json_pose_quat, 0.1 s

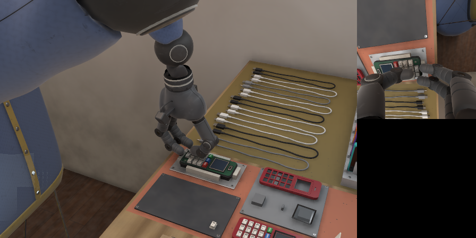R 456 257 25, 11 10 -99, -96 28 -8, 8, tips 0 -17 159, 15 16 161, -15 12 160. Camera 709 -463 573, -31 80 -52, 93 37 1
{"arm": {"position": [0.456, 0.257, 0.025], "rotation": [0.075, -0.602, 0.795, 0.005], "gripper": 0.008, "thumb": [0.000, -0.017, 0.159], "index": [0.015, 0.016, 0.161], "middle": [-0.015, 0.012, 0.160]}}

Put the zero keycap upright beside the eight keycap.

{"arm": {"position": [0.462, 0.250, 0.033], "rotation": [0.073, -0.599, 0.798, 0.001], "gripper": 0.009, "thumb": [0.000, -0.016, 0.158], "middle": [-0.015, 0.014, 0.160]}}
